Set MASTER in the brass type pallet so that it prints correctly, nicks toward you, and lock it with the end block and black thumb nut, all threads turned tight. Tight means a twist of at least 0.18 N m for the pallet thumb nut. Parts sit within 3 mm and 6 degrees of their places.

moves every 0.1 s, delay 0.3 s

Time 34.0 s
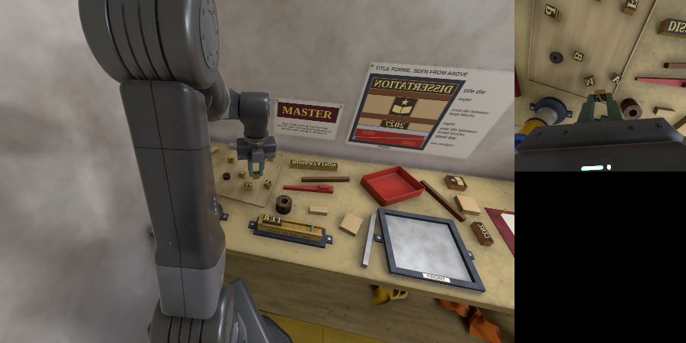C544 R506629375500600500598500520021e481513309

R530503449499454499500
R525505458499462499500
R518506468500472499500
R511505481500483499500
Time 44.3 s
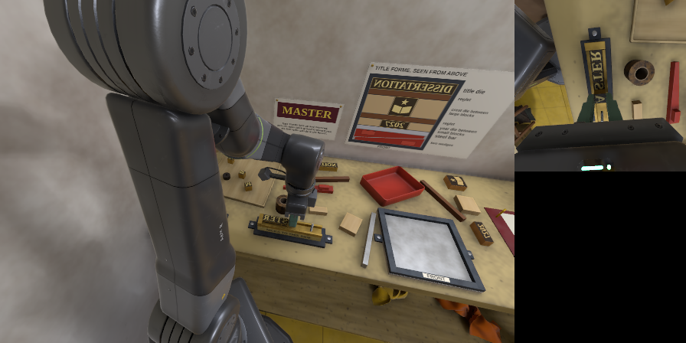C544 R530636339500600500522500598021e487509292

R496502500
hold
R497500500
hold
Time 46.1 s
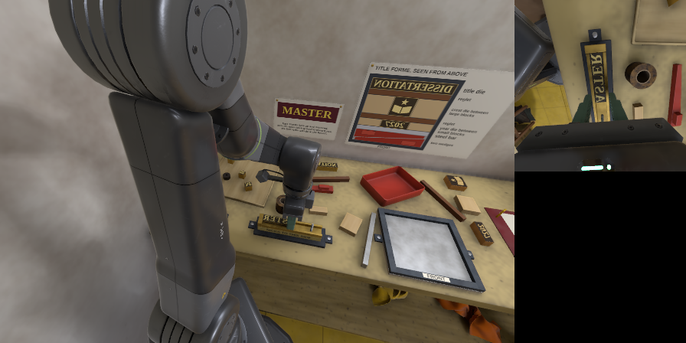C544 R528635339500600500522500598032e486509291

R472500537500488500500
R467502544500486501500
R464506548500485501500
R464509548501485500500
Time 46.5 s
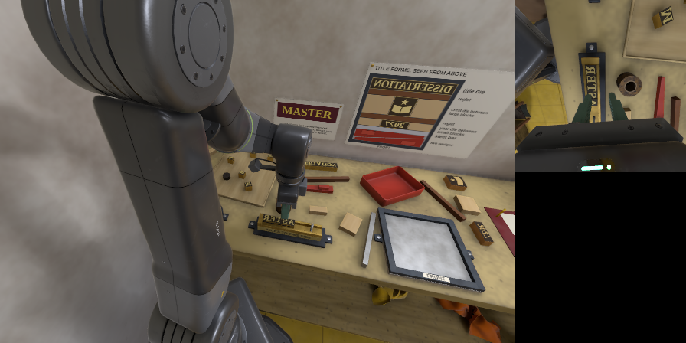C544 R521632349500600500511500599032e484510295

R465511546501486500500
R470511539501488501500
R478511529500490501500
R486509519500493500500
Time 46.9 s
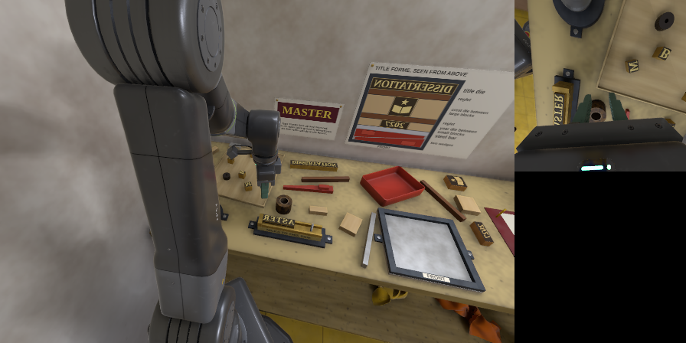C544 R506635369501600500488501599032e481513309

R492506510501497500500
R497504503501499501500
R499501500
hold
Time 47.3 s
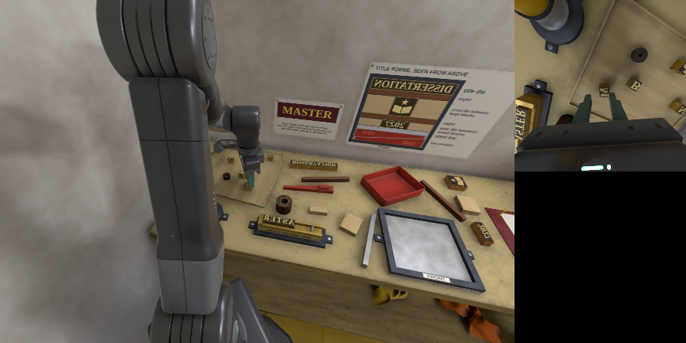C544 R498640381501600499476501597032e479517318

hold
hold
hold
hold
hold
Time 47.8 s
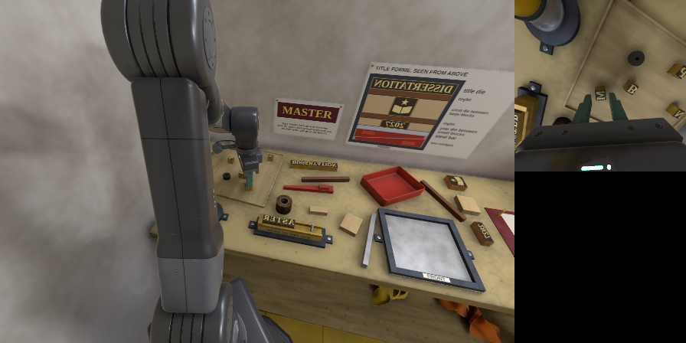C544 R497640382500600500475500597032e479517318

R500506499
R500511499500501500500
R500510499
R500507499
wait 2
R500499499500500500468
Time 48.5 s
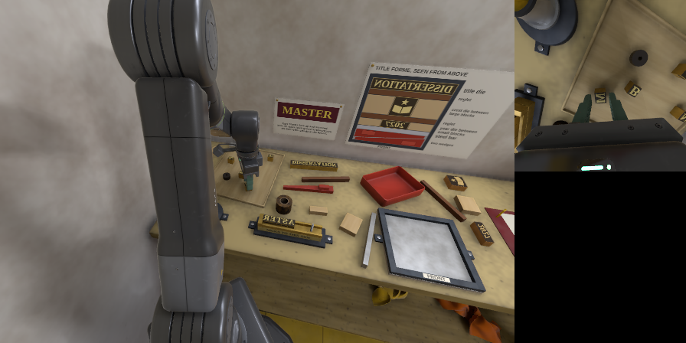C544 R497644382499600500476500597032e479518321

hold
hold
hold
hold
hold
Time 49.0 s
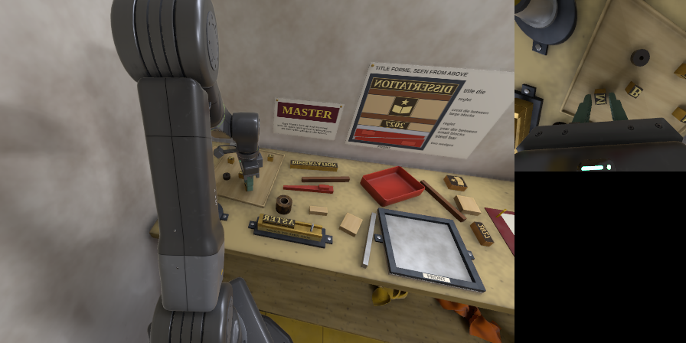C544 R497645382499600500476500597032e479518321

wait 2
R499494499
R499487499500501499500
R501479498501506499500
R502474496500513500500
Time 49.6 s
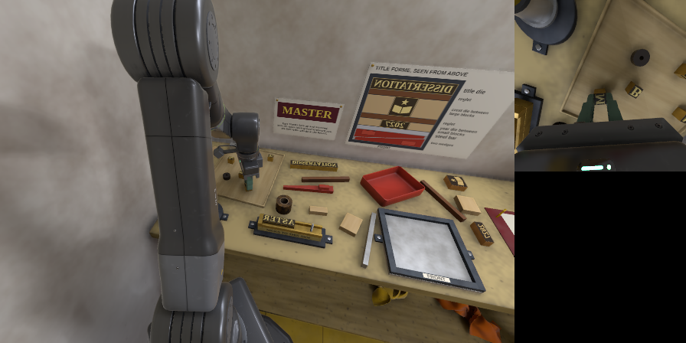C544 R497645381499600499476500597021e479518321

R505473492500528500500
R509475488500543500500
R515481482500552500500
R520489477500556500500
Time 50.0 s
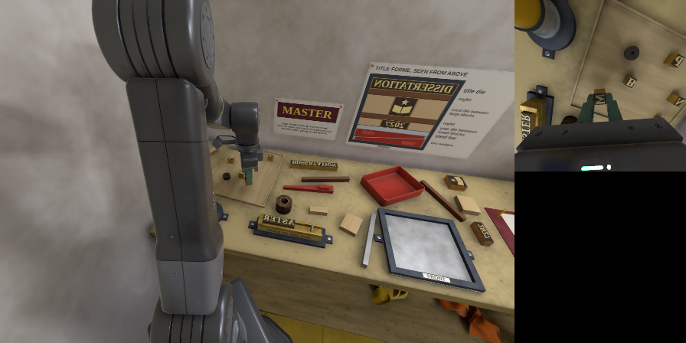C544 R498635380500600500492500600021e479516315

R523495473500557500500
R524498470500557500500
R525499469500558500500
R526499469500558500500
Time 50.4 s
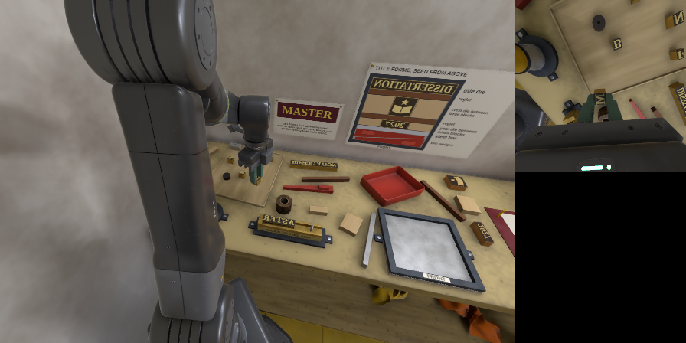C544 R505629372500600500566500575021e481512305

R526499469499557500500
R526499469499557500500
R525500469500558499500
R524499470500558499500
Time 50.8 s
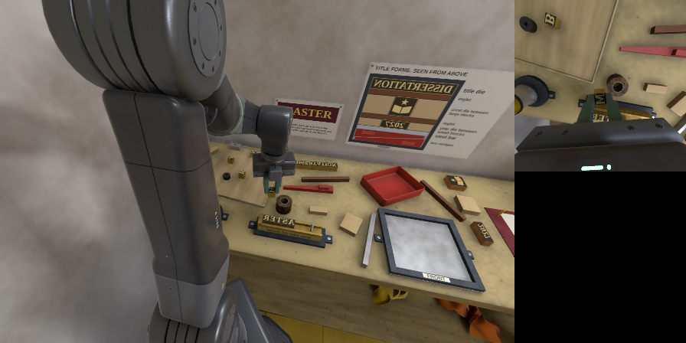C544 R518629357499600500599501485021e484510296

R523501472499557500500
R520503476499556500500
R515505481500554500500
R510505486500548499500
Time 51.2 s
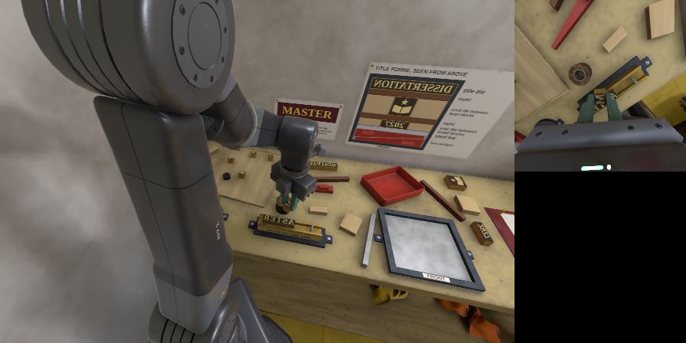C544 R529629344500600500551501414021e486509290

R506505493500532499500
R502503497500517500500
R500501498500507500500
R499500499500502500500
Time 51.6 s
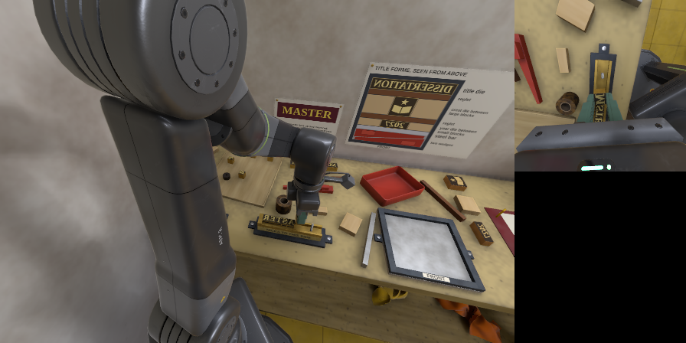C544 R535631338500600500485500401021e487509290

R499500500
hold
hold
hold
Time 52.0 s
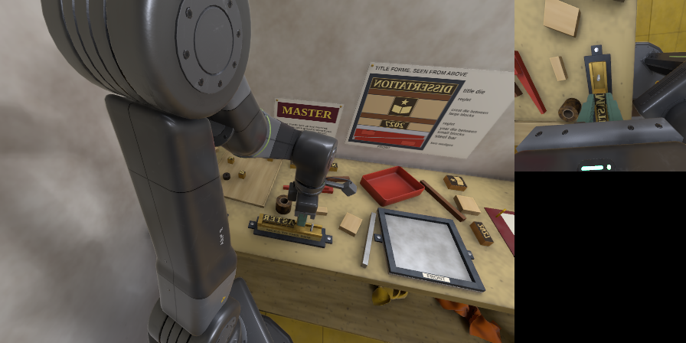C544 R535632337500600500478500402021e487509290

hold
hold
R499499500
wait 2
R499504500
R498509500
R498510500
R499509500
R499508500
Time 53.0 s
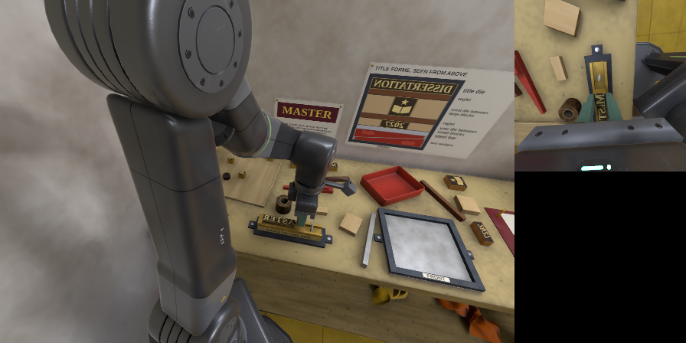C544 R535633338500600500478500402021e488509291

R498507500
R497505500
R496502500
R496500500
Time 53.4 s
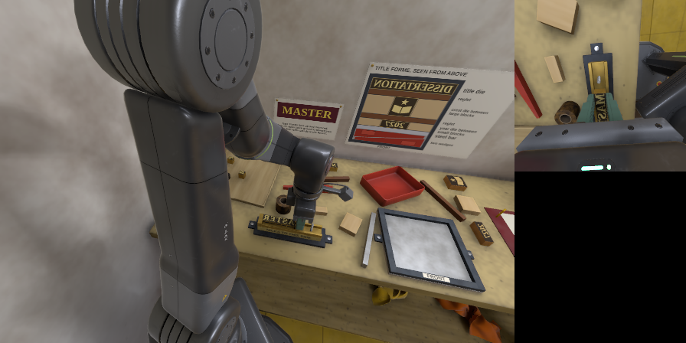C544 R534637338500600500478500402021e490510295

hold
hold
R498500500500500500535
hold
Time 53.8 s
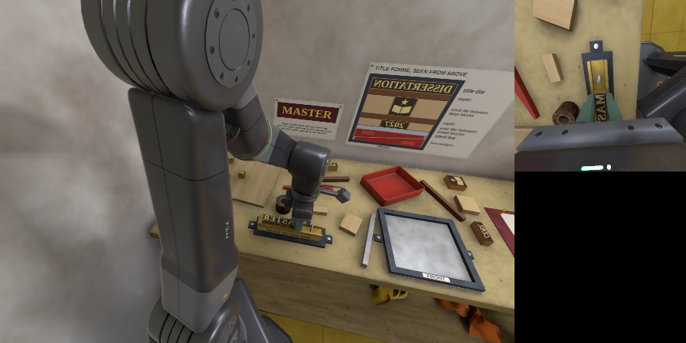C544 R534639338500600500478500402021e490510295

hold
hold
hold
hold
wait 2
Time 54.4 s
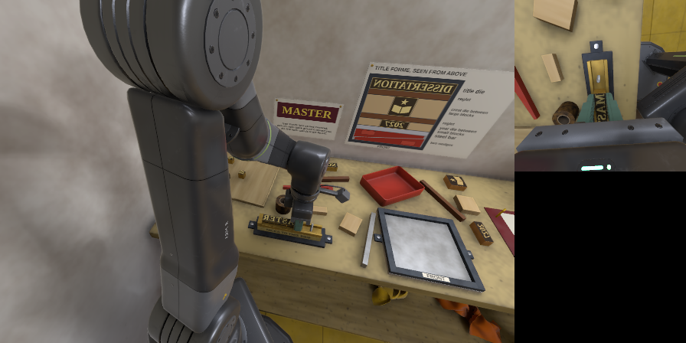C544 R533639338501600500478500402021e490510295

hold
hold
R500497500
R499493500
R498488501
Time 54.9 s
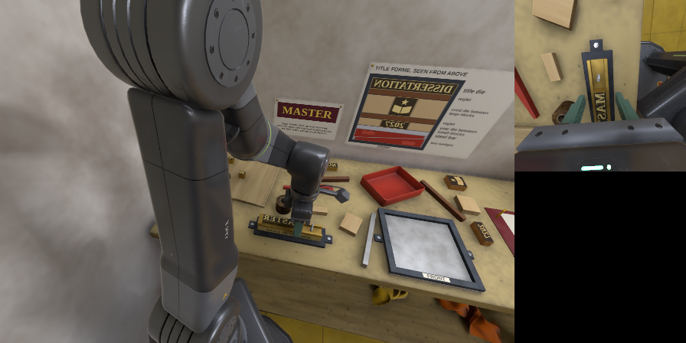C544 R533639338500600500478500402056e490510295

R497485503500499500500
R494486511500495499500
R489491521500491498500
R482497533499486497500
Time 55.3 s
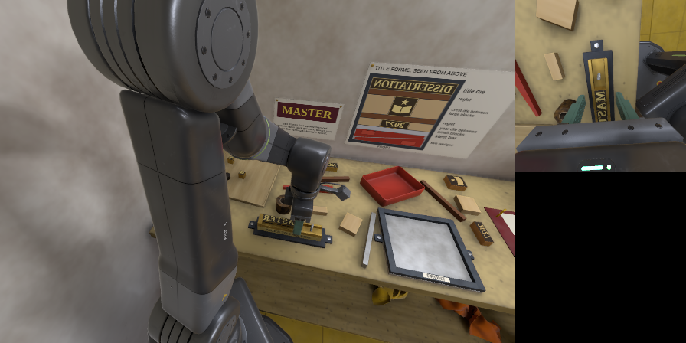C544 R533635339500600500479500402056e488509292

R477500545499481496500
R473500552500478495500
R471500555501477495500
R471499556502476495500
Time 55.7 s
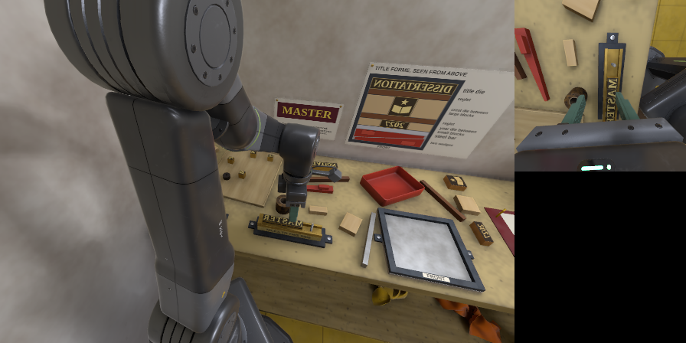C544 R528632347503600500492500400056e486510294

R472499556503475495500
R471500556503475495500
R471500556503475495500
R472500556504475495500
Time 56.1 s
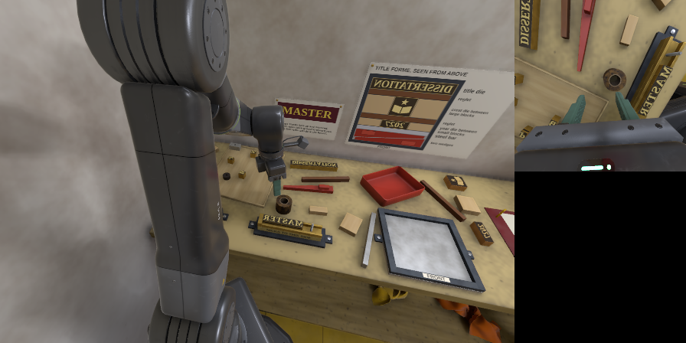C544 R515632375512599503531500405056e482513309

R472500556505476496500
R472502556505476497500
R472505555505475497500
R472507554505476497500
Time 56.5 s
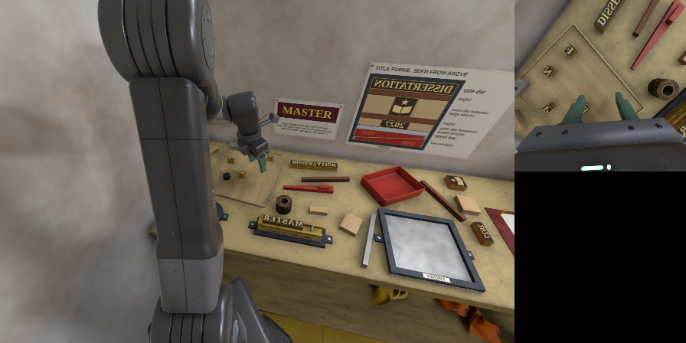C544 R503632400517598513564499423056e477519322

R473509553505477497500
R477510547505480498500
R482510536504484499500
R489507524503489500500
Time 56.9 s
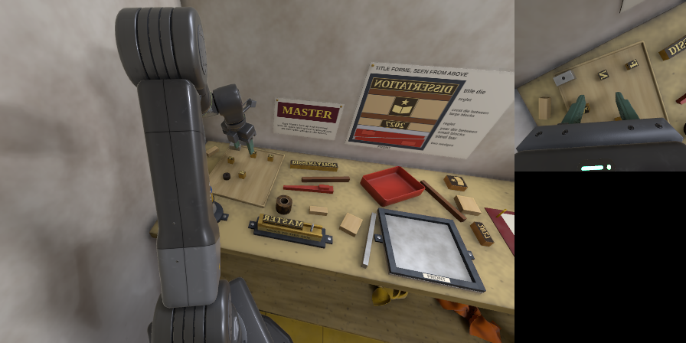C544 R490635424514596525588500452056e472527336

R495504512503494500500
R498503504
hold
hold
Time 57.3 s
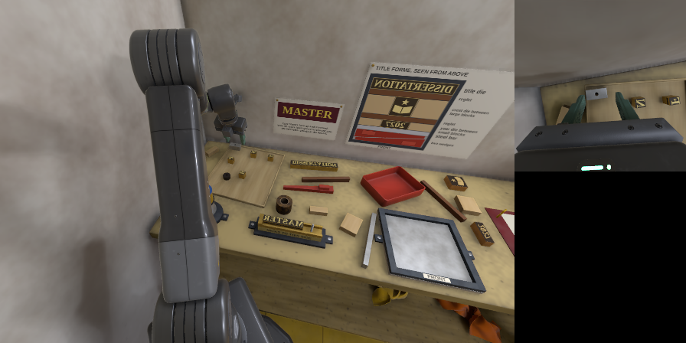C544 R483639438510594531596500471056e470532342

R500499499
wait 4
R501498498
hold
hold
hold
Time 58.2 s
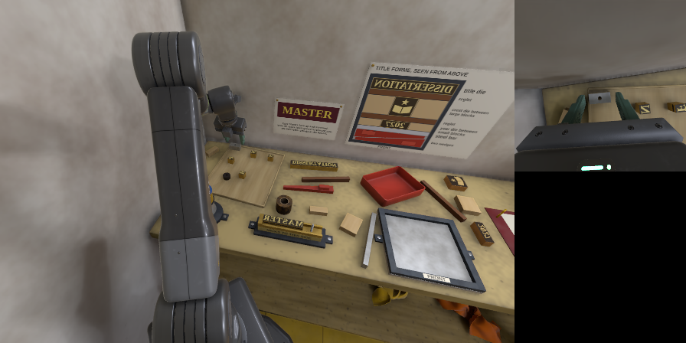C544 R483640439509594533596500472056e470533343

R498503499500499500500
R498507499500498500500
R498509498
R499509498
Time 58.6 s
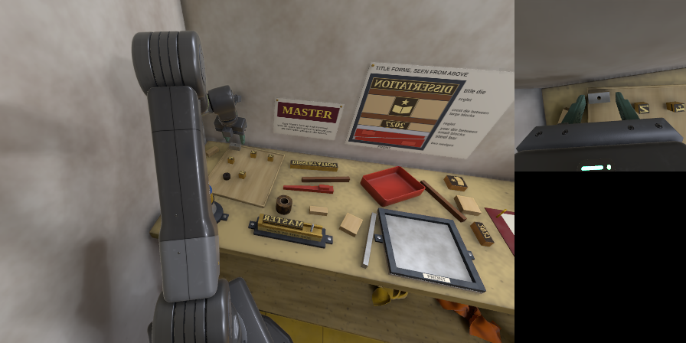C544 R483640439509594533596500473056e470533344

R500508499
R500505499
R500502499
hold
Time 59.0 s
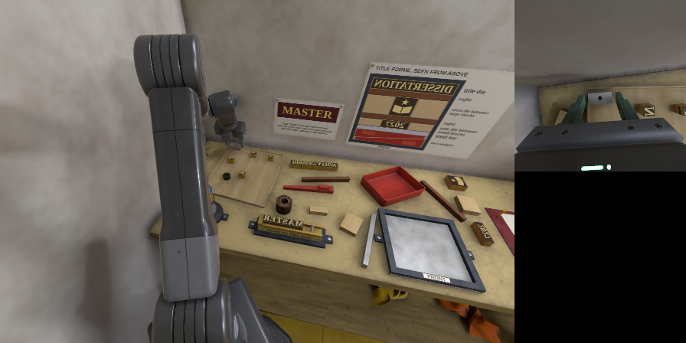C544 R482645439509594533597500474056e470535345

hold
R500498499500500500460
R500498499500500500460
R500499499500500500460
hold
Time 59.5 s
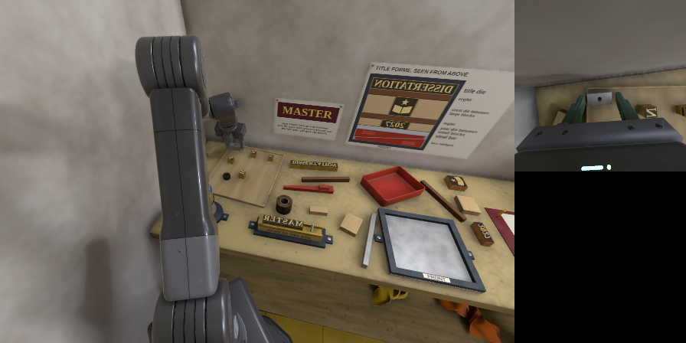C544 R482646439509594533597500474056e470535346

R499499499500500500460
R499499499500500500490
R500499499500500500490
R500499499500500500490
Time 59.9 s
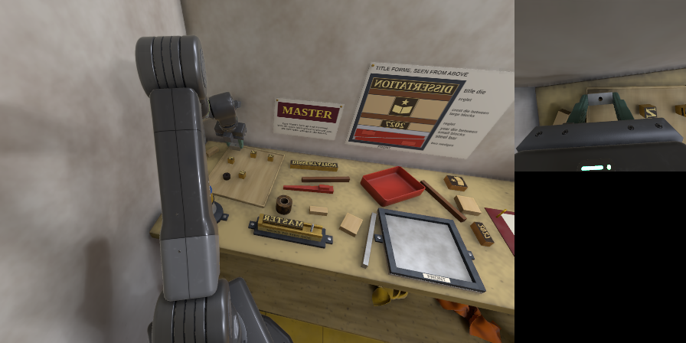C544 R482645439509594533597500474045e470535346

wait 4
R500498498
R500497497
R500495491
R501494484
R501496479
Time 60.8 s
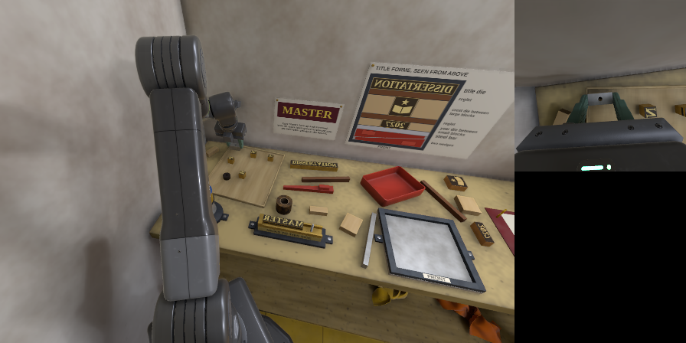C544 R482645439509594533597500474045e470535345

R502498477
R501500482
R500502490
R500503496
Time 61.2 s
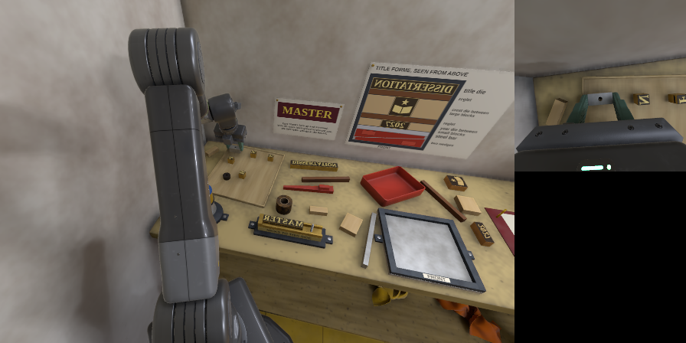C544 R483644432509594533597500474045e470532342

R500502498
hold
hold
R500500499501500500510
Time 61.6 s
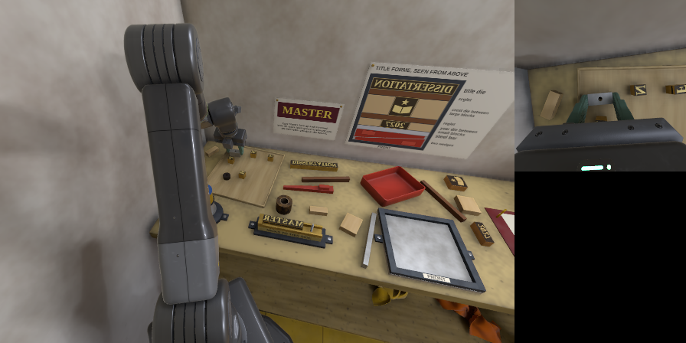C544 R483645428509594533597500474045e470530339

R500500499501500500507
hold
hold
R500498499
R500494499
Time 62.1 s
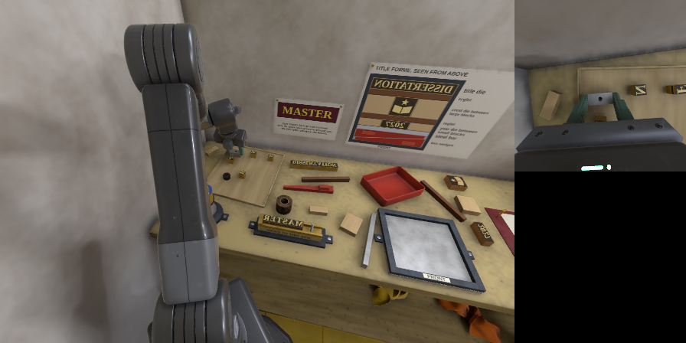C544 R483645428509594534597500474045e470530339

R500490499500499500500
R499487499499496500500
R499486499498490500481
R500489499495478500500
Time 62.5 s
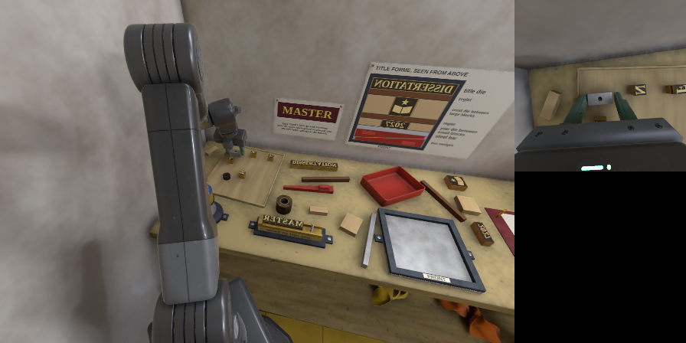C544 R483644428509594533597500474052e470529338

R500494499492465500500
R500499499489455499500
R500500498489449497500
R499500498490447495500
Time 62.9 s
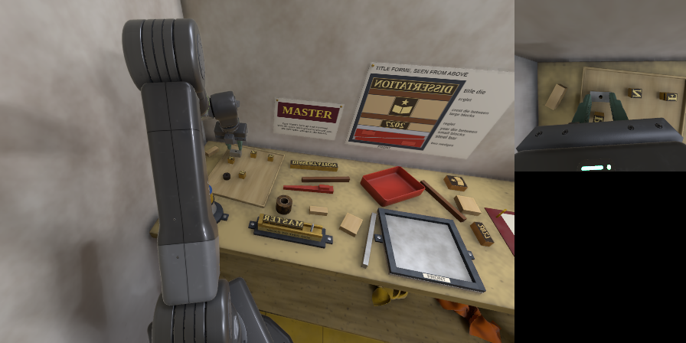C544 R483639428501596529600499499033e473528338

R499500498491448493500
R499501498493453492500
R500501498496460492500
R500500498498473494500
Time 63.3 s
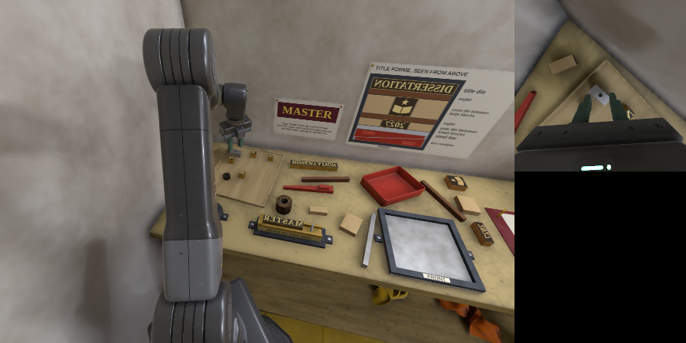C544 R483640428491599509572500569033e475534345

R500500499499486497500
R500500499500494499500
hold
hold
